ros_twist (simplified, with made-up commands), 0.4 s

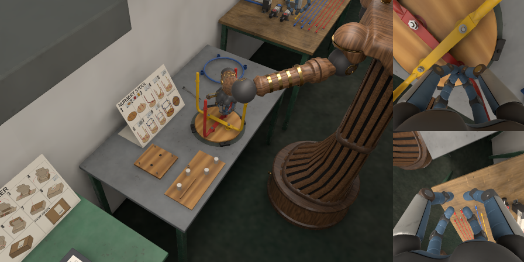R 539 -486 389, 0 0 -100, 43 -90 0, 40, tips 0 -30 179, 30 0 179, 0 30 179, -29 0 178. L 610 277 63, 0 0 -100, 100 5 0, 5, tips 0 12 179, 13 0 179, 0 -13 180, -14 0 180. Base. Camera -42 1617 1579, 35 -55 -75, -84 -54 1

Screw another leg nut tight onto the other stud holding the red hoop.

right_twist: {linear: {x: 0.000, y: 0.000, z: 0.000}, angular: {x: 0.00, y: 0.00, z: 0.00}}
right_gripper: {position: 0.040}
right_thumb: {thumb_x: 0.000, thumb_y: 0.000, thumb_z: 0.000}
right_index: {index_x: 0.000, index_y: 0.000, index_z: 0.000}
right_middle: {middle_x: 0.000, middle_y: 0.000, middle_z: 0.000}
right_ring: {ring_x: 0.000, ring_y: 0.000, ring_z: 0.000}
left_twist: {linear: {x: -0.001, y: -0.001, z: 0.000}, angular: {x: -0.01, y: 0.01, z: 1.89}}
left_gripper: {position: 0.005}
left_thumb: {thumb_x: 0.000, thumb_y: 0.000, thumb_z: 0.000}
left_index: {index_x: 0.000, index_y: 0.000, index_z: 0.000}
left_middle: {middle_x: -0.001, middle_y: -0.002, middle_z: -0.002}
left_ring: {ring_x: 0.000, ring_y: 0.000, ring_z: 0.000}
cmd_vel: {linear: {x: 0.000, y: 0.000}, angular: {z: 0.000}}
